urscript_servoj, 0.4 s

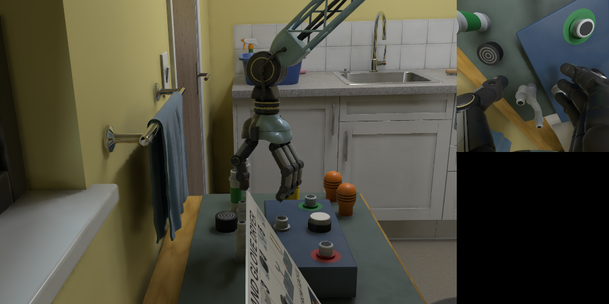R joints -20 46 -36 99 -138 -46 10, 765 -44 156, 6 6 -100, -69 72 1, 87, tips 0 -56 176, 30 54 178, 0 55 178, -30 54 178. Torso joints 523. Camera 1135 986 577, -25 -92 -29, -96 27 -3
servoj([-0.3523, 0.8103, -0.6232, 1.7197, -2.4080, -0.8057, 0.1681])
rq_move(109)
set_thumb([0.000, -0.056, 0.176])
set_index([0.030, 0.054, 0.178])
set_middle([0.000, 0.055, 0.178])
set_ring([-0.030, 0.054, 0.178])
set_torso([0.523])

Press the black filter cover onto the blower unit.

servoj([-0.2061, 0.9277, -0.5911, 1.5187, -2.4516, -0.8820, 0.0537])
rq_move(107)
set_index([0.030, 0.055, 0.178])
